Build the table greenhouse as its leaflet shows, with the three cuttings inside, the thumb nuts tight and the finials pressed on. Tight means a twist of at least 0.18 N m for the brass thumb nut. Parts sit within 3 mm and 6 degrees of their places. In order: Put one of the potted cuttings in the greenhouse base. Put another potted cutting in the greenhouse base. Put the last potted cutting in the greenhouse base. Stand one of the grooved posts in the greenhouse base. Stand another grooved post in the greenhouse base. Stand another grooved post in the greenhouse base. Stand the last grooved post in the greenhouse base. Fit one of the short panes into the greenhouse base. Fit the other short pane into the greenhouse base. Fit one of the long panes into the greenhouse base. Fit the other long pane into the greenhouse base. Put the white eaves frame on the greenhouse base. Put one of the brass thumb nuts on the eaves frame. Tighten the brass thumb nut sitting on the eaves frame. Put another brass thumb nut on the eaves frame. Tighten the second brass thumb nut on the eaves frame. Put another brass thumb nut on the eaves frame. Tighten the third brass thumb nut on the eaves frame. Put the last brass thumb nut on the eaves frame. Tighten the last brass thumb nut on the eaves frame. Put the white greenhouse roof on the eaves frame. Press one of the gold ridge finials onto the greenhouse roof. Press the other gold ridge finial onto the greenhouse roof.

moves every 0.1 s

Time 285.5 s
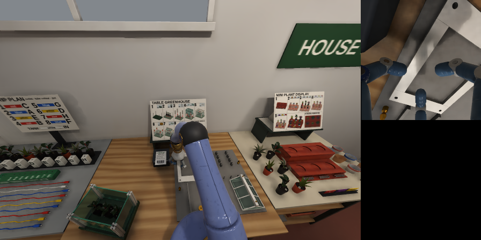C535 R499694379507600500599493508046t500469633i527516633m473516633e511571325

R500523500
R500517500
R500512499
R500506500
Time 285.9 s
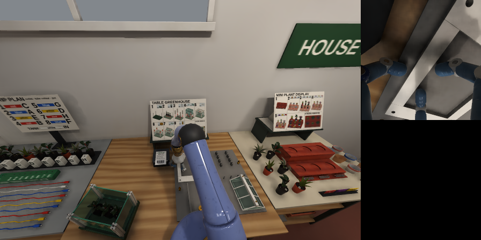C535 R498701379507600501599493508046t500469633i527516633m473516633e510576328

hold
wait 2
R500500499
hold
R500500500
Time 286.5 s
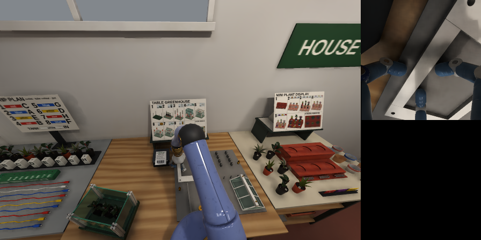C535 R498701379507600501599493508046t500469633i527516633m473516633e510577328

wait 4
R500501500
hold
hold
hold
Rt500504500i496497500m504498500
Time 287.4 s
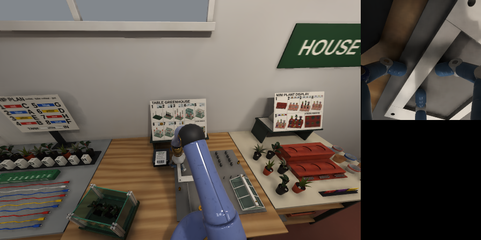C535 R498701379507600501599493508046t500469633i527516633m473516633e510577328

hold
Rt500503500i496497500m504498500
Rt500505500i496498500m504497500
Rt500505500i496498500m504497500
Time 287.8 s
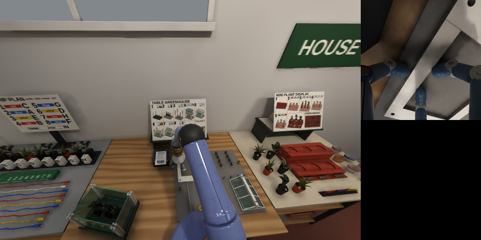C535 R499701379507600501599493508035t500474633i522513633m477513633e510577328

Ri495498500m504497500
Rt500503500i496497500m505497500
Rt500498500i496497500m505497500
R500501500i496496500
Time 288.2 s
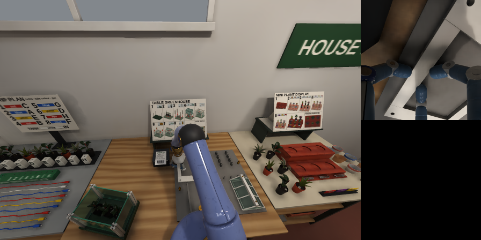C535 R499701379507600501599493508029t500475633i518512633m482512633e510577328

Ri495496499m505496499
Ri495496499m505496499
Ri495496499m505496499
Ri495496500m505496500
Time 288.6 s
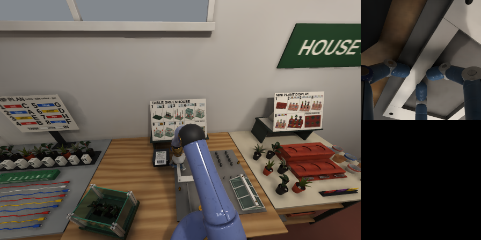C535 R499701379507600501599493508024t500474633i514509633m486509633e510577328

hold
Ri498497499m505496499
Ri500499499m505496499
Rm505495499
Rm505495498
Rm505495498
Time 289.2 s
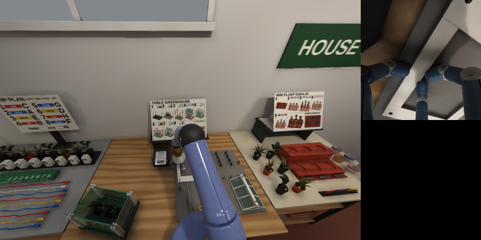C535 R499701379507600501599493508020t500473633i513509633m491508634e510577328

Rm506494498
hold
Rt500507498i496496497m505494495
Rt500514494i487492490m512490487
Rt500520490i481488483m519486479
R500501500t500521488i481486481m520484477
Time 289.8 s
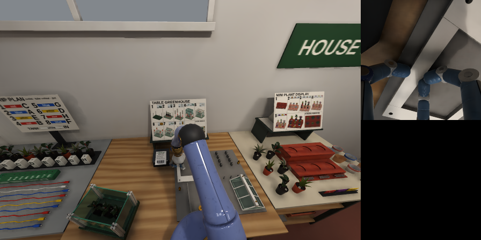C535 R499701379507600501599493508015t500475633i508509631m496509632e510577328

Ri483486483m518484480
hold
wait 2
R501492500
R501484500
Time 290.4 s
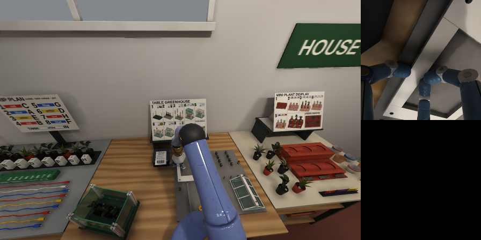C535 R499699379506600501599494508015t500475633i508509632m497509632e510576328

R501478500
R501476500
R500479500
R500484500
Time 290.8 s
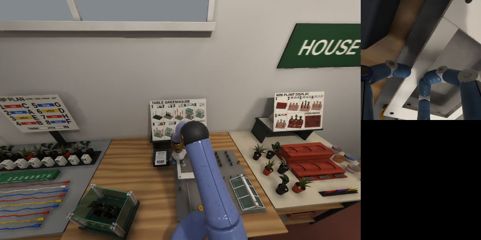C535 R499690379506600501599494508015t500475633i508509632m497509632e512570324

R500491500
hold
hold
R500499500500500499500
hold
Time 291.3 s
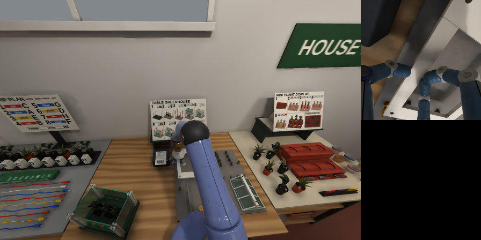C535 R499689379507600501599493508015t500475633i508509632m497509632e512569323

R500493500
R500481500
R500466500
R500454500
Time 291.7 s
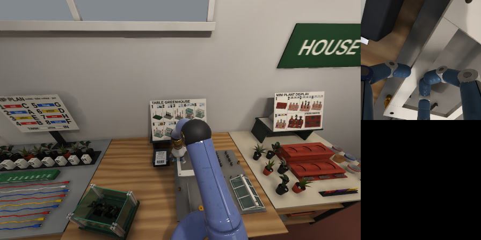C535 R499681379507600501599493508015t500475633i508509632m497509632e513565320

R499449498
R495447495500498500500
R488450489499495499500
R480457482499492499500
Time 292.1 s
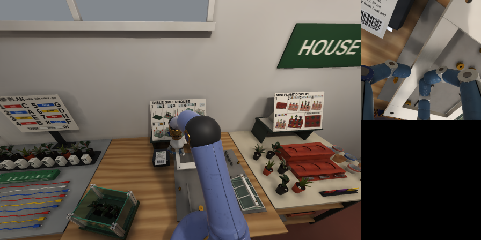C535 R496659377507600501599493512015t500475633i508509632m497509632e515556310

R472467474499489500500
R466479468500486500500
R463489465500485500500
R461496464499484500500
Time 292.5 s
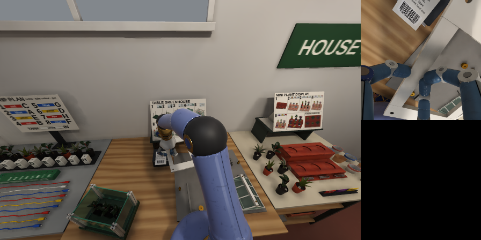C535 R485650366506600503596493528015t500475633i508509632m497509632e514549299

R461498464499484500500
R460499464500484500500
R460499464500484500500
R461500464500484500500i483486481m516483479
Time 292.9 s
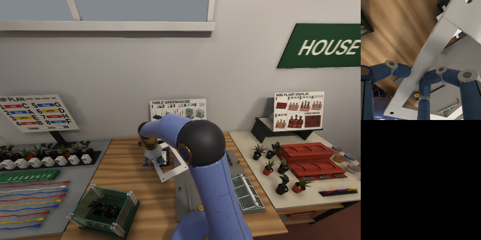C535 R465649349505600504585493553015t500475633i508509632m497509632e510548293

R461500463499484500500
R461499463500485500500
R461499464500485500500
R461500464500484500500e488504497
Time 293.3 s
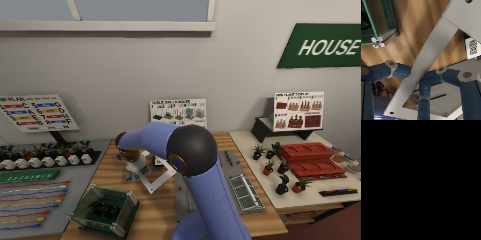C535 R448649333504600505570493571015t500475633i508509632m497509632e505548289

R461500464500484500500
R461499464500484500500
R461499463500484500500
R461499463501484500500
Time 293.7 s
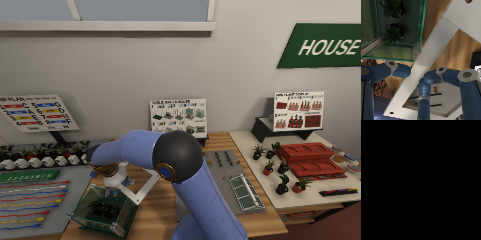C535 R431649317504600506551493586015t500475633i508509632m497509632e498551288

R462500464501484500500
R461500464500485500500
R462501466501485500500
R465503467501486500500
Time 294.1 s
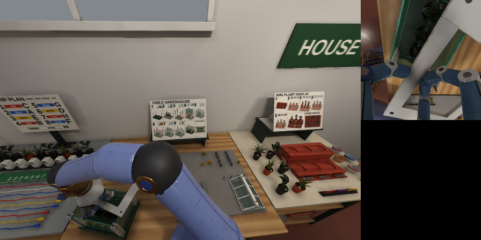C535 R417649303503600508532492594015t500475633i508509632m497509632e488556285

R472505473501488500500
R482508483500492500500
R491508491500496501500
hold
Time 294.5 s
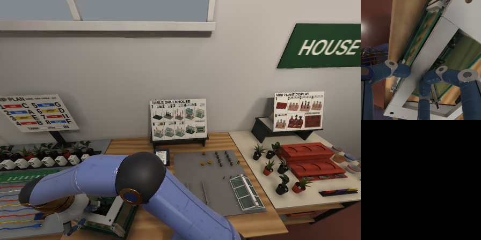C535 R406653293502600509517491598015t500475633i508509632m497509632e481561283

hold
hold
hold
R501503500
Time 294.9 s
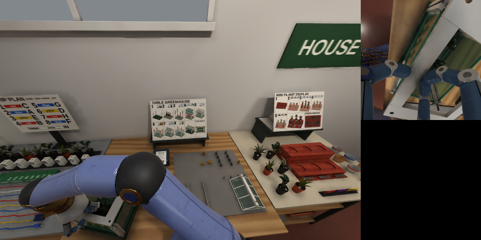C535 R406653293501600509517491598015t500475633i508509632m497509632e481561283

R501506499501500499500
R501507498
R502507498
R502506500
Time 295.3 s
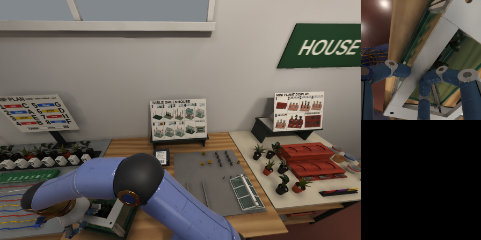C535 R406656292502600509517490598015t500475633i508509632m497509632e480562283

R501506500
R500506500
R500505500
R500504500
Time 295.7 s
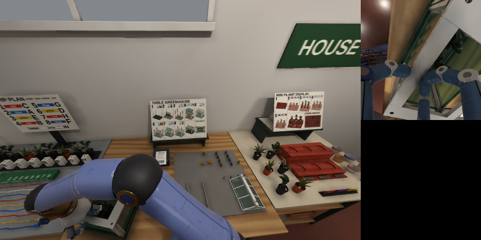C535 R406659292502600509517490598015t500475633i508509632m497509632e479562283

R500504500
hold
R501500500
hold
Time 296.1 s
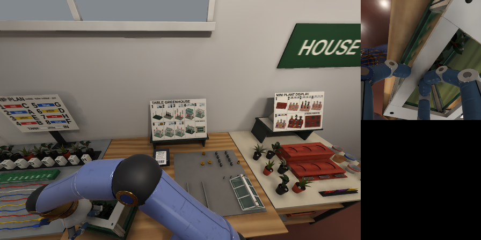C535 R407660292502600509517490598015t500475633i508509632m497509632e479563283

hold
R500500500
R500502500
R500504500
R500506500
